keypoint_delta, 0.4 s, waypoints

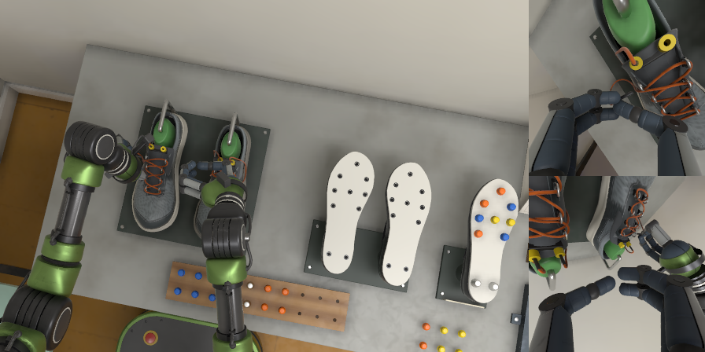R -169 1259 192, -60 55 58, -80 -42 -43, 3, tips 0 -10 130, 12 10 130, -12 9 131. L -329 1346 227, -11 95 29, 61 29 -74, 0, tips 0 4 129, 12 -5 132, -12 -3 130. Base. Camera 1452, -1 99 13, 100 1 0

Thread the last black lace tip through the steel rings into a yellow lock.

R500500500504502502497498498t500500500i500500500m500500500 L498500498508499506507500506t500497498i500504498m500503498 B500500500
